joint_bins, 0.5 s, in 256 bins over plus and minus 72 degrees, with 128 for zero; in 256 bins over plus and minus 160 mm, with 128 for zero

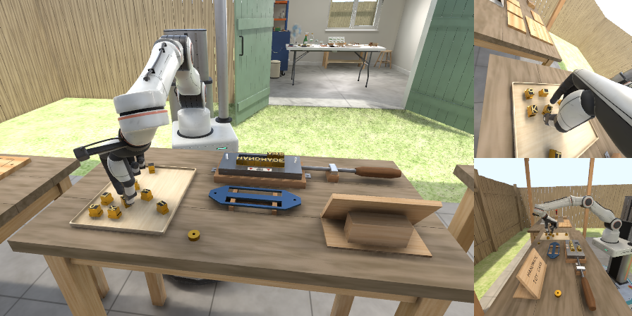R joints 9 49 54 -80 138 84, 639 -212 892, -5 -3 -100, -84 -53 6, 15, tips 21 41 177, 22 94 178, 9 62 105, -14 57 94, -30 55 84. Torso joints 402. Base. Camera 1246 -40 1294, -86 17 -47, 20 98 -1

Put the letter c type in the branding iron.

128 128 130 130 125 131 7 128 132 128 128 123 128 128 128 128 129 127 129 128 127 129 128 128 128 128
